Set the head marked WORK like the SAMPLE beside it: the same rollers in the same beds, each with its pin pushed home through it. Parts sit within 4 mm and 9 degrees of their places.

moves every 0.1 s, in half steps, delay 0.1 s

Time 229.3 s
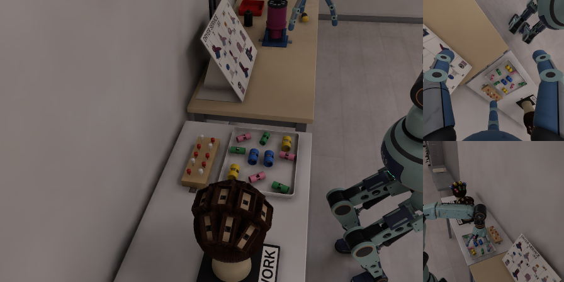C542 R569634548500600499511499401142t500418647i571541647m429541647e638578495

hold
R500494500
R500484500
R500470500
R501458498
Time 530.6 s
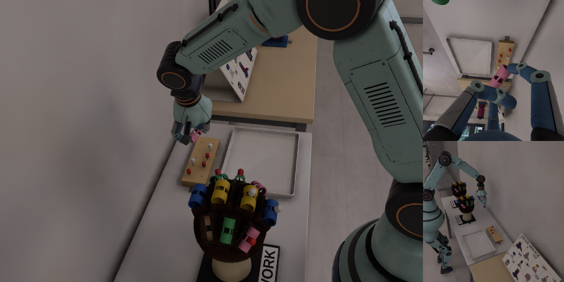C542 R479656430511594533417490555051t500529602i531519647m468518647e538549375

R479482405513472482500
R481486401513474482500
R482486400512474481500
R486488400511474479500
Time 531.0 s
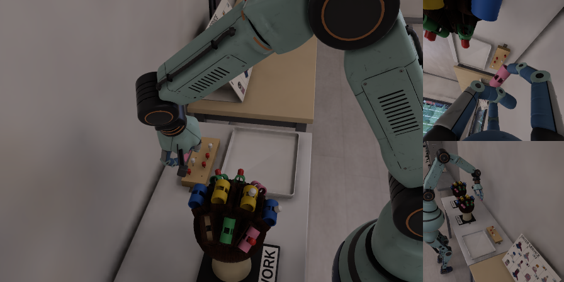C542 R475651406515587547406499533051t500529602i531519647m468518647e537548365

R490494395511474479500
R493498397511476479500
R497500395511476479500
R502504398510478480500
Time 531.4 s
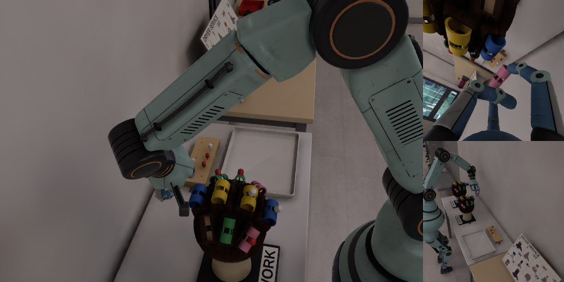C542 R473650386518580557402510517051t500529602i531519647m468518647e533549355

R506510403508482479500
R511516410507484481500
R516518425507486485500
R521522440506490487500
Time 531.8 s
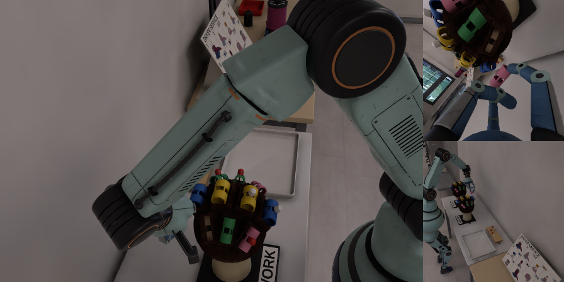C542 R476653366521573565403523505051t500529602i531519647m468518647e529553345

R521526466502494489500
R520528487502494492500
R517522499
R510514506
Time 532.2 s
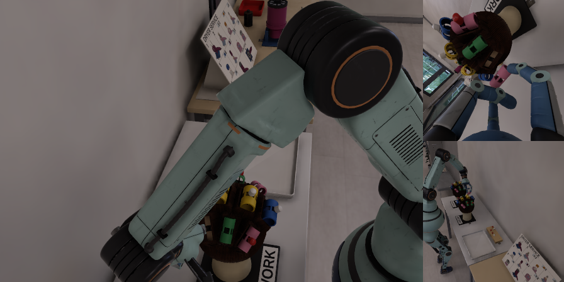C542 R481658362522570568404529501051t500529602i531519647m468518647e527555342

R504506505
hold
hold
hold
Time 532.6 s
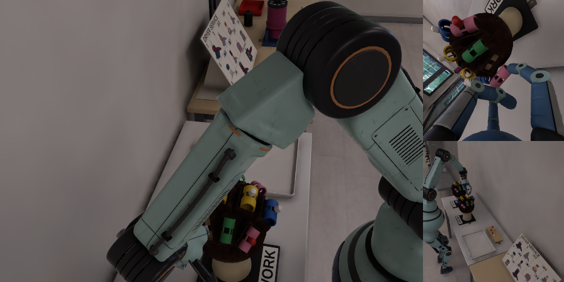C542 R481659362522571567404528501051t500529602i531519647m468518647e527555342

hold
hold
R507502504
R516502505499500497500
R520502505
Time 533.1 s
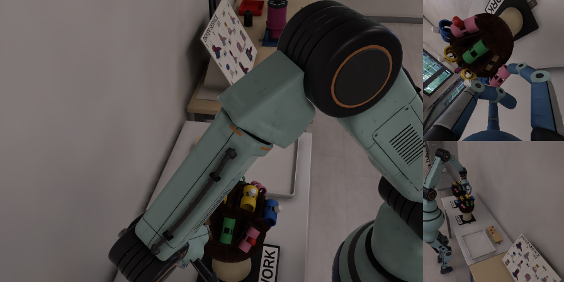C542 R482659363522571567404529501051t500529602i531519647m468518647e528554342

R518502504501498498500
R516506505
R509508505
R506508506
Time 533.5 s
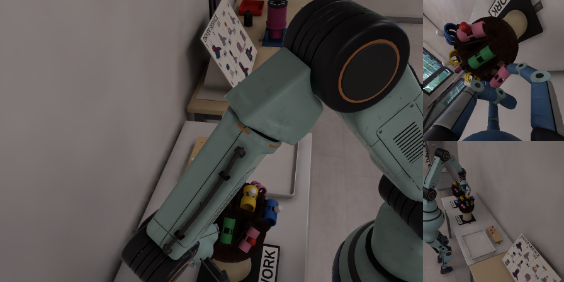C542 R486660364522570568405530500051t500529602i531519647m468518647e529553343

R506506506
R503506502
R501506498
hold
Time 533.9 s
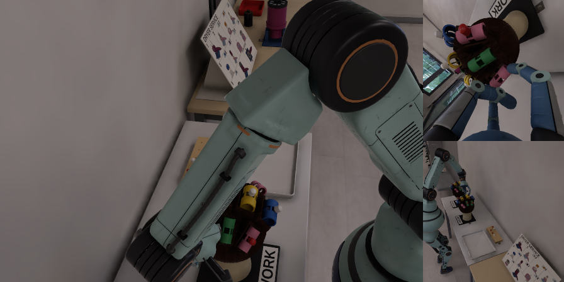C542 R487662364522570568405530501051t500529602i531519647m468518647e528553343

R501500498
hold
hold
hold
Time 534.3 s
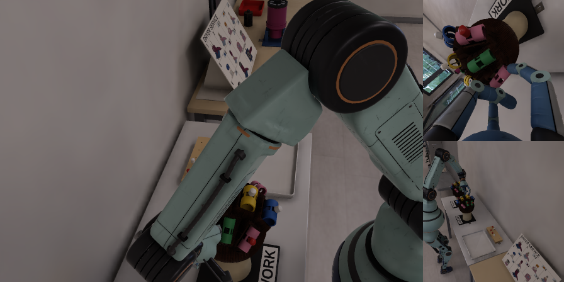C542 R487662364522570568405530501051t500529602i531519647m468518647e529553343

hold
R500500504490504501500
R500500507483508504500
R502500508486508503500
R504502505
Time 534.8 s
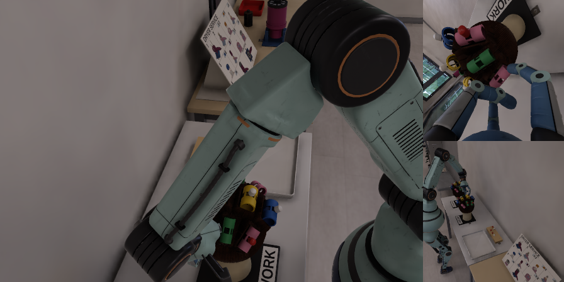C542 R487662365524575562404528502051t500529602i530519647m468518647e530552346

R502502504497502501500
R502502504
hold
hold
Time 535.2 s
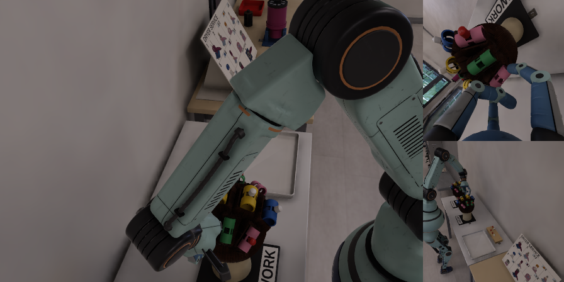C542 R487662366524577560404528503051t500529602i530519647m468518647e531551346

hold
Ri504502500m496502500
hold
Ri504502500m496502500
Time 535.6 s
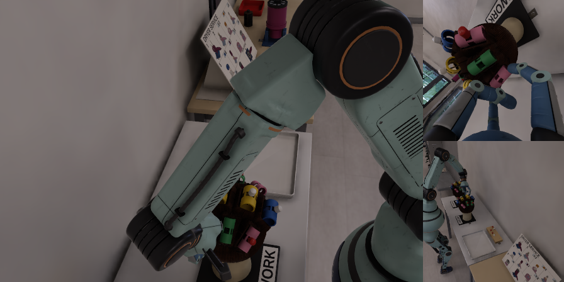C542 R487662366524577560404528503055t500529602i533520647m466519647e531551346

hold
Rm499501500
Ri501500500
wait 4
R496496495
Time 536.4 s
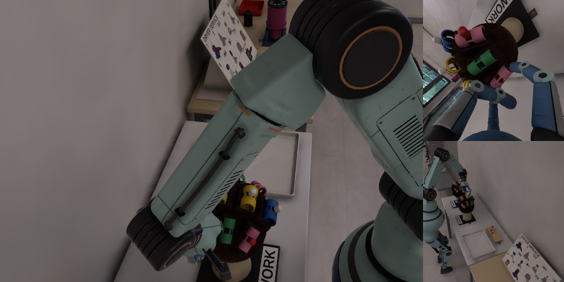C542 R487662366524577560404528503058t500529602i535521647m464520647e531551346

R492490490
R490486486
R488484485
R488484488
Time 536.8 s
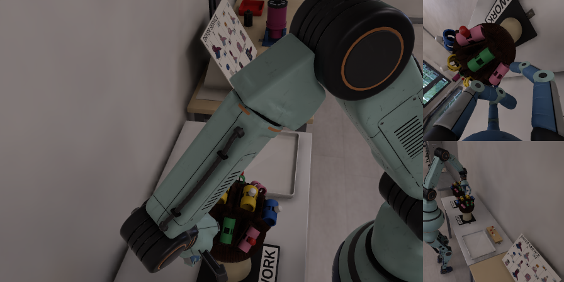C542 R485660363524577559404528503058t500529602i535521647m464520647e531551345

R491488492
hold
hold
hold
R494492494499500502500t500488520i495496500m505497500
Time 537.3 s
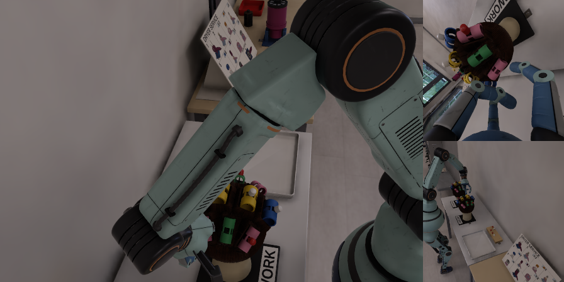C542 R484658362524577560404528503058t500529602i535521647m464520647e531551345

R486484492t500452545i490493500m511494500
R474480505496502502500i490494500
R462480524493502503500i489494500m511494500
R454484547492502505500i489494500m511494500
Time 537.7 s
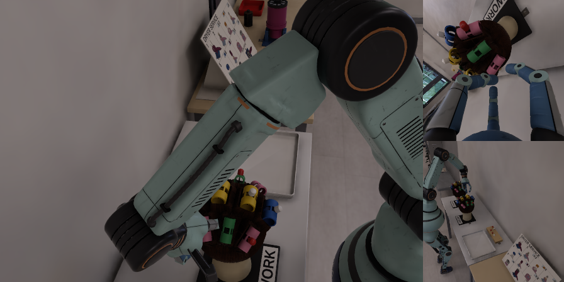C542 R480655362524578558404527503033t500486645i526515647m474515647e531551347

R452490567491504506500t500500499i498499499m502499499
R455498585490504508500t500499500i495497500m505497500
R458504594489504510500t500499500
R463510597489506510500
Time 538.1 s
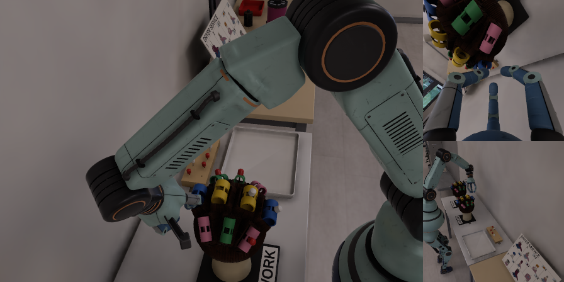C542 R468654381521584550402522504025t500481646i518511647m481511647e528552355

R470516599486506510500
R476522600486506510500
R481526603486506510500
R486530602486506510500
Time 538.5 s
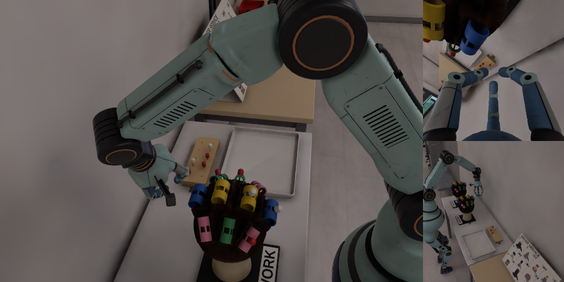C542 R462658403517590539401515508022t500481646i517510647m483510647e525555366

R488532599486506510500
R493536599486506510500
R497542597485506509500
R502546595484506511500
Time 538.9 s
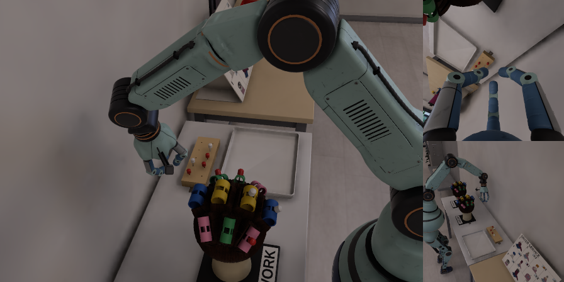C542 R461667424512595528401509512022t500481646i516510647m483510647e522561378

R505550595485508509500
R507554591485508509500
R509558588486506510500
R511564585488506509500
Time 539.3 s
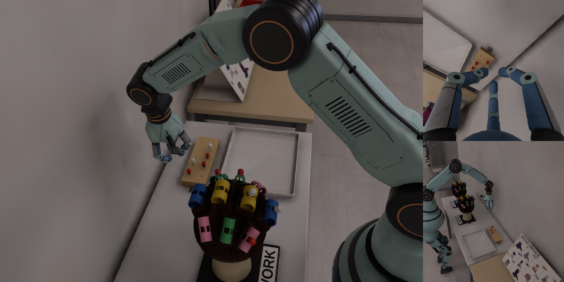C542 R462677442507598516401505516022t500481646i516510647m483510647e520570393

R513570578487506506500
R515574568487506506500
R517576560489506507500
R512572545491504506500
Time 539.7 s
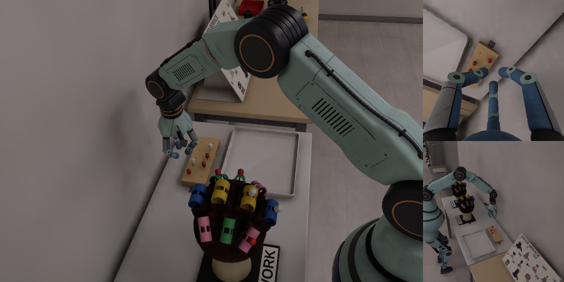C542 R465693458503600506402502520022t500481646i516510647m483510647e518584407

R507566530492504505500
R506556518
R503544507496502502500
R502532501
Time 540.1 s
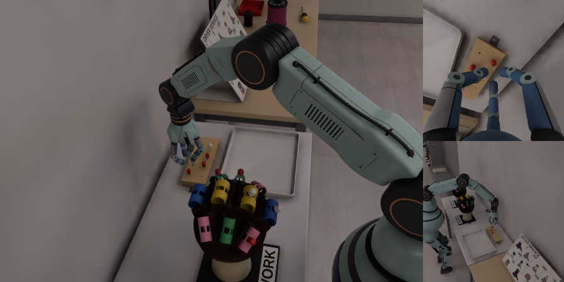C542 R467707463501600501403500523022t500481646i516510647m483510647e517594413

R500520500
hold
hold
R500500500
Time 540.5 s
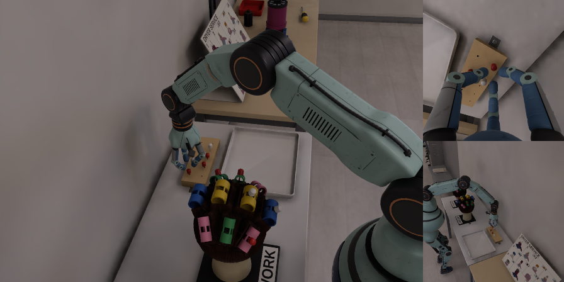C542 R467710463500600500403500523022t500481646i516510647m483510647e517595414

hold
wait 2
R499510497
R500520493
R501524494
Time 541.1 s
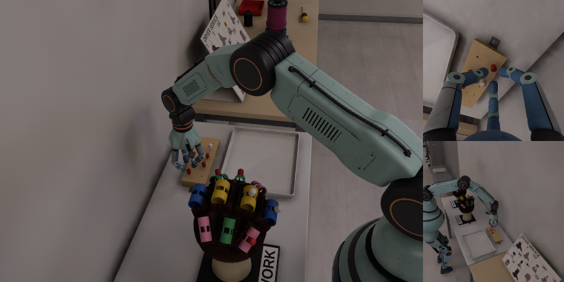C542 R467713463500600500403500523022t500481646i516510647m483510647e516596414

R501524498
R500520500
R498512499
hold
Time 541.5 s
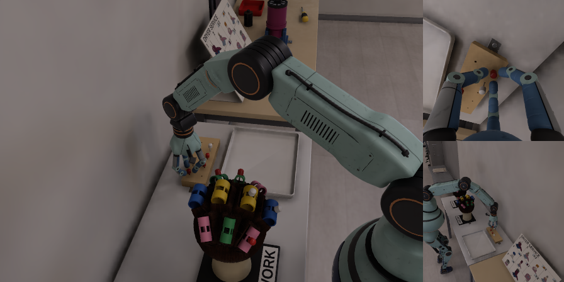C542 R467717462500600500403500523022t500481646i516510647m483510647e515599415

R500502500
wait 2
Rt500505500i495497500m505497500
hold
Rt500505500i495497499m505497499
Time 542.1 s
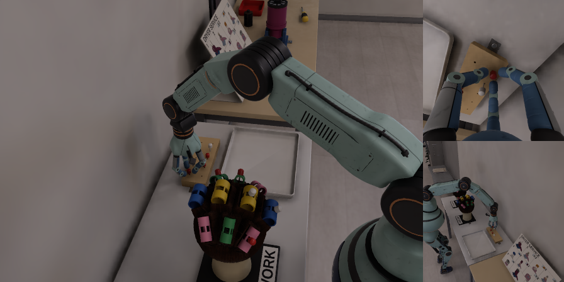C542 R467717462500600500403500523017t500483646i514508647m485508647e515599415

Rt500505500i496498499m505497499
Rt500504498i493496497m507496497
Rt500512493i483490489m517491489
Rt500518488i476486482m524486482
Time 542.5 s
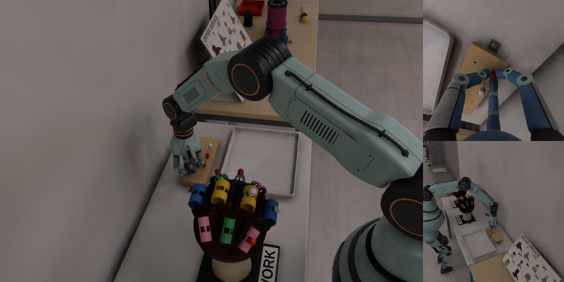C542 R467717462500600500403500523009t500487646i511506647m489506647e515599415

Rt500516490i478487484m521488485
Rt500516491
Rt500517490i477487483m522487484
Rt500518490i476486483m523487483
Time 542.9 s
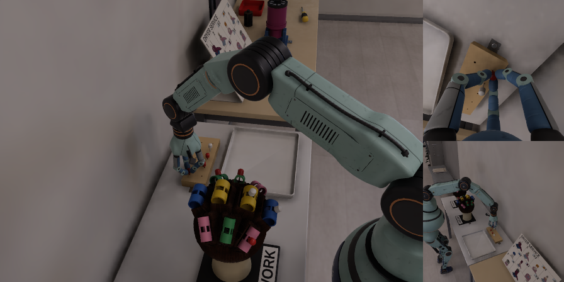C542 R467717462500600500403500523007t500488645i510506646m490505646e515599415

hold
R500498500
R500490500
R500476500
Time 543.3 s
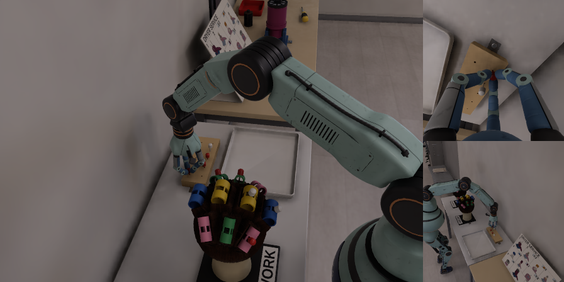C542 R467715462500600500403500523007t500488645i510506646m490505645e516598414

R500460500
R504446498499502502500i478486483m522487484
R516438489494506506500
R529432480491512511500
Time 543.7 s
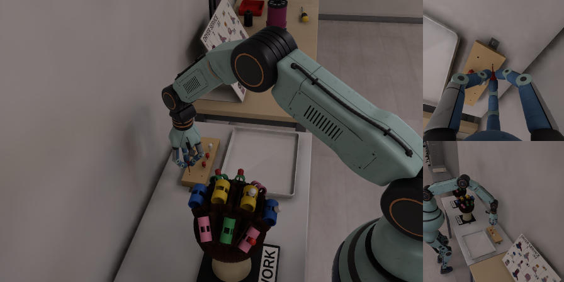C542 R469703461496600497404497527007t500488645i510506646m490505645e519589413

R542428470486518515500
R552430462481520516500
R558432459480520518500
R560438457478520517500
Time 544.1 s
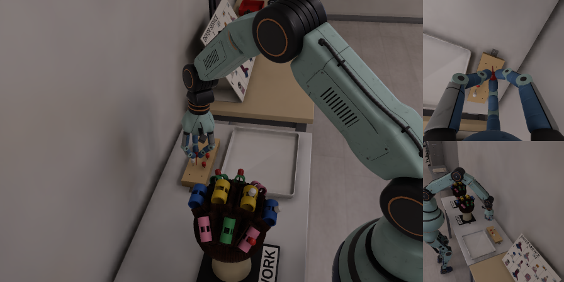C542 R478689453484598488409490540007t500488645i510506646m490505645e531572409

R561442455476522516500
R561448455476522516500
R561452455473520516500
R559454454472520515500
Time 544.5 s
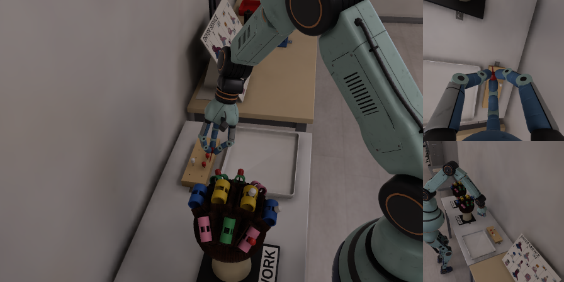C542 R492676442467591474419488558007t500488645i510506646m490505645e543559404

R559458454473520514500
R562460453473518514500
R563462452471518513500
R564464450472518511500
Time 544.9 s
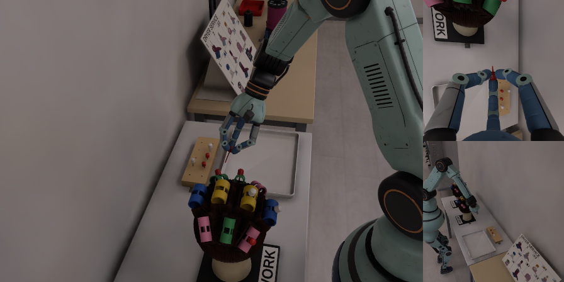C542 R506667431453580462430493571007t500488645i510506646m490505645e554552400

R566466447472516511500
R567466440469514512500
R565472441470512510500
R559480447474510508500
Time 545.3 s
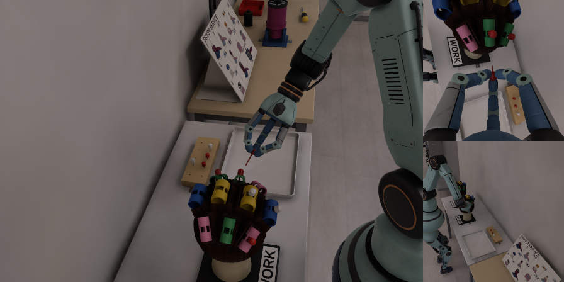C542 R519659418442567453439503580007t500488645i510506646m490505645e563547396

R549486451478508505500
R537494455483506504500
R521502462487504502500
R506508471492502502500
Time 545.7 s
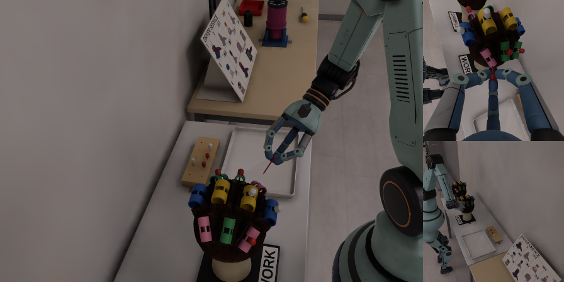C542 R526658409437559449443510582007t500488645i510506646m490505645e567546395

R497510482494500501500
R493510489
R494506494
hold
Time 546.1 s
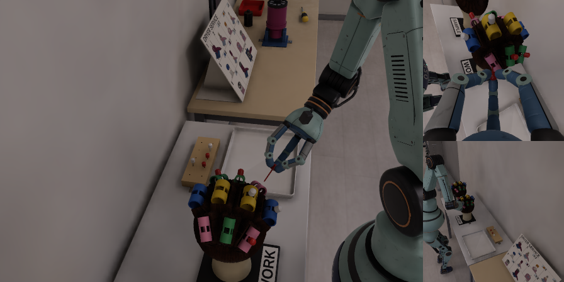C542 R525659407437558448443511581007t500488645i510506646m490505645e566546396

hold
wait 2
R498504499502502501500
R495508497502504501500i479485484m522488484
R493512493
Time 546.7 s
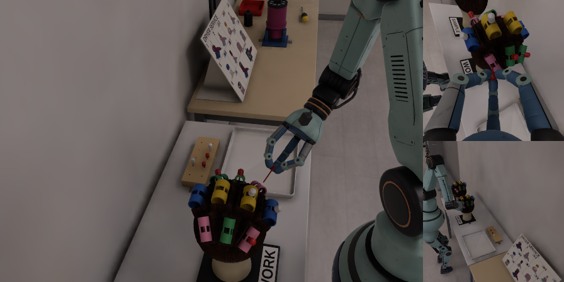C542 R524661406436558450444511583007t500488645i510505646m490505645e566547396

R487512490502502501500
R483510489
R483508489
R486510489
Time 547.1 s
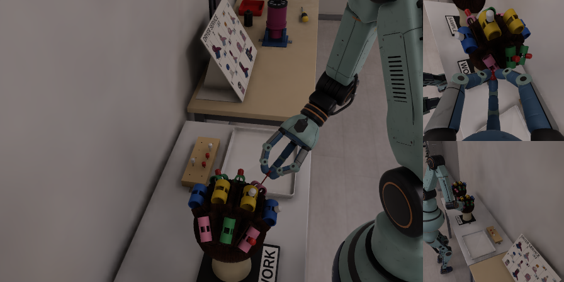C542 R521663404436558450445510583007t500488645i510505646m490505645e564547397

R486512489
R486512489
R487512487
R485514486i477486483
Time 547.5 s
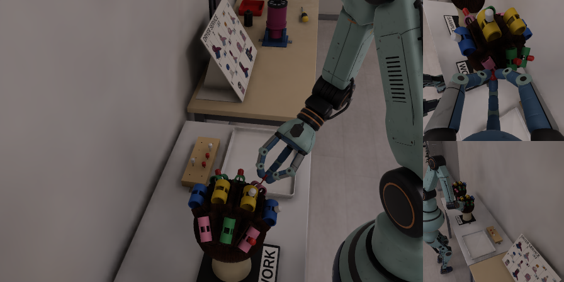C542 R519665402436558450445510583007t500488645i510505646m490505645e563548398

R486512489
R490508494
Ri476487482m523487483
R497502498500500500500
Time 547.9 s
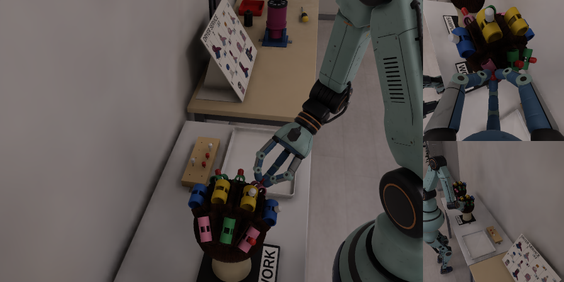C542 R518665401436558450445510583007t500488645i510506646m490505645e562548398

R499500502
hold
R500500500
hold
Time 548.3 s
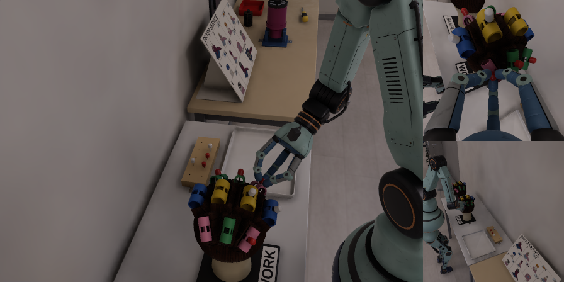C542 R518665401436558450445510583007t500488645i510506646m490505645e562548398

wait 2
R501498503t500510495i487492492m512493492
R502498504t500499500i499500500m501500500
Rt500498500i502501500m498501500
Rt500497500i503502500m497502500
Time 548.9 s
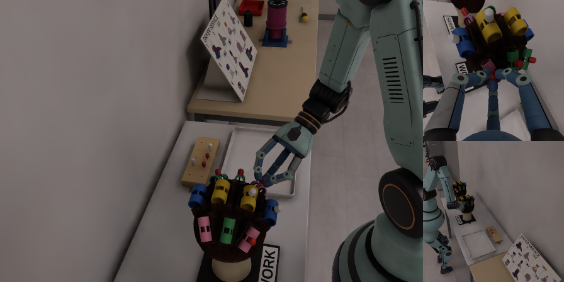C542 R518665402436558450445510583010t500486646i511506646m489506646e562548398

R502498501
R502498501
R509492505i502501500m498501500
R515486514t500499500i503502500m498502500
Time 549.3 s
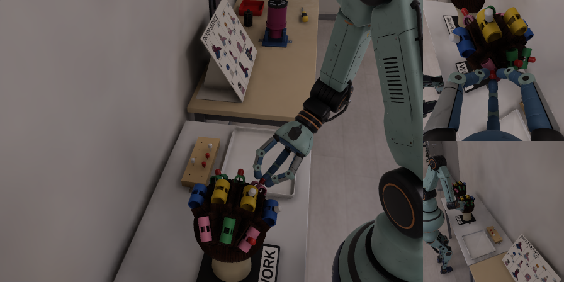C542 R519665402436558450445510583015t500483646i513508646m486507646e563548398

R516484524503498499500t500498501m498502501
R511486532507498497500
R495496546510496495500m499501501
R477506561514494492500t500499500
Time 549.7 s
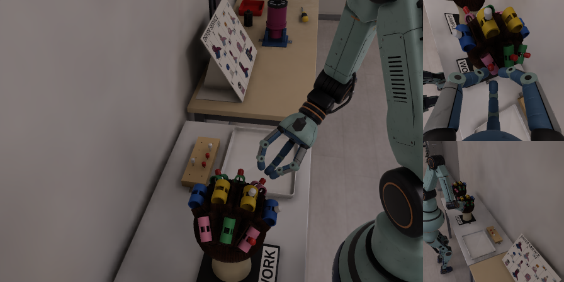C542 R521662410438562452444507582020t500482647i516509646m484509647e564547397

R460518572521490489500
R451526580526488488500
R445530581530488486500
R443532577531486484500
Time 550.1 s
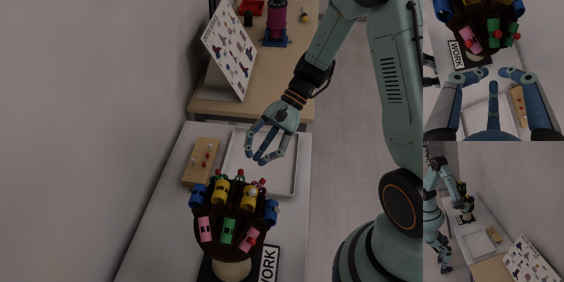C542 R513667425447573458438500578021t500481647i516509646m484509647e558551401

R440536574529484483500
R441538572529484483500
R445540570529484483500
R445540567528484482500
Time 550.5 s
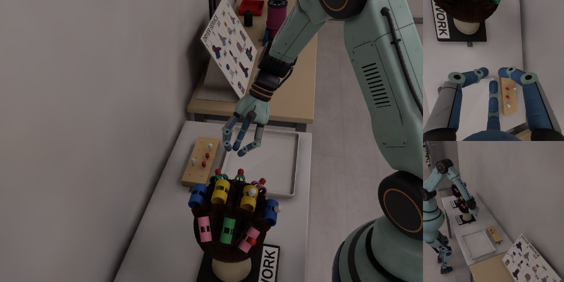C542 R501675441462587469427492568021t500481647i516509646m484509647e548558406

R445546567529482480500
R443550566527482479500
R444556564524482480500
R448564562524482480500
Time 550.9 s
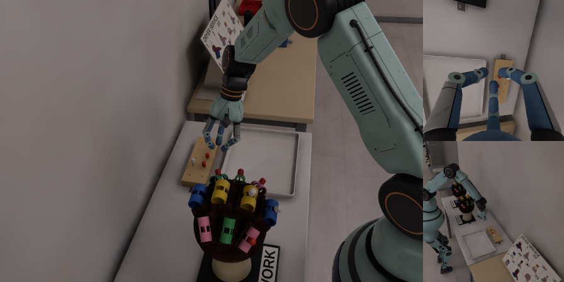C542 R489686457480596483417492556021t500481647i516509646m484509647e536570412

R454574556523482479500
R460580546520484479500
R472580530517486484500
R486574515512490488500
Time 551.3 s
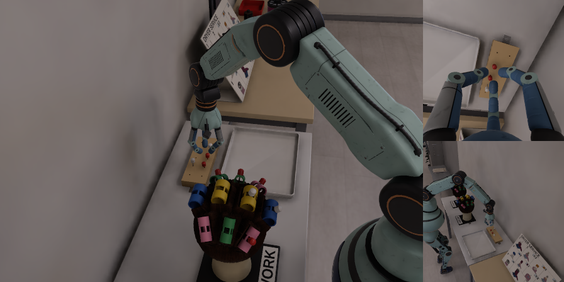C542 R479704469497600497409499542021t500481647i516509646m484509647e525587417

R497562505
R499548502503498499500
R500534500
R501522498
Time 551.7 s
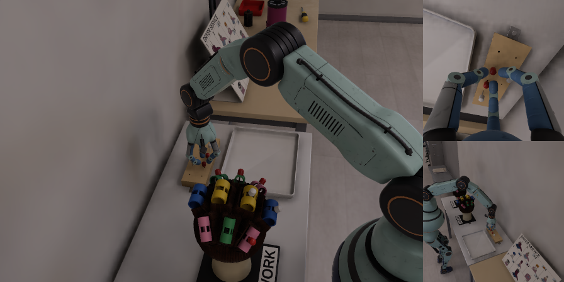C542 R479715469500600500408500540021t500481647i516509646m484509647e521595419

R500510500
hold
hold
hold
